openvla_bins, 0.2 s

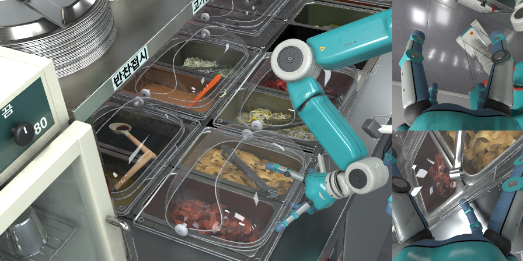R 215 160 1434, -63 32 71, 62 75 21, 99, tips 0 -98 105, 101 0 104, 0 14 122, -101 0 104. L 344 82 933, 10 76 64, -56 -49 67, 126, tips 0 73 123, 73 0 123, 0 -73 123, -73 0 123. Camera 1944, -10 -77 -64

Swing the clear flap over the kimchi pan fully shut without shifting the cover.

128 128 128 128 128 128 211 128 128 128 128 128 128 128 130 127 128 128 128 128 128 128 128 128 128 255 128 128 128 128 128 128 128 128 128 128 128 128
